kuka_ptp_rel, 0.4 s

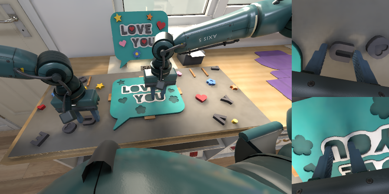R joints 116 40 -121 115 -77 70 76, 408 -163 34, 1 0 -100, 16 99 0, 28. L joints 123 28 -126 119 -71 61 65, 373 110 33, -1 1 -100, 18 98 1, 48. Torso joints 264. Base. Head -16 48. Camera 105 -22 391, 64 -19 -74, -28 -96 0

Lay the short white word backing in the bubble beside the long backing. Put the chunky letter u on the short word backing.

R: PTP_REL {A1 -0.11, A2 0.01, A3 -0.03, A4 0.04, A5 -0.15, A6 -0.16, A7 0.04}
R: GRIP(43.4)
L: GRIP(32.9)
